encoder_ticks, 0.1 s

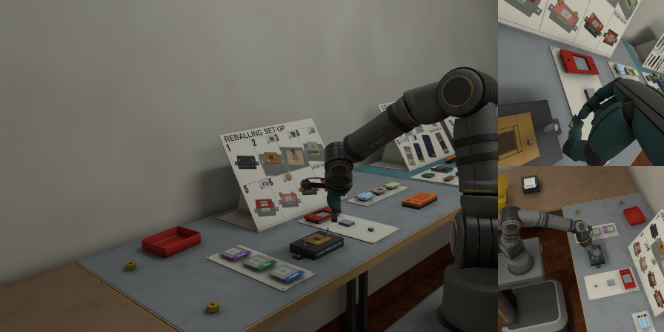R joints 59 15 57 118 117 -46 -88, 471 -116 61, 0 -1 -100, 58 -82 0, 6, tips 14 25 90, 15 51 91, 5 37 54. Torso joints 391. Base. Camera -229 838 487, 71 -67 -23, -69 -72 -5
2714,2215,2695,3390,3384,1524,1050,6,14,25,90,15,51,91,5,37,54,391,0,0,2048

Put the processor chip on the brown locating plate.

2844,2159,2777,3446,3481,1736,751,0,15,28,89,15,48,90,5,37,54,391,0,0,2048
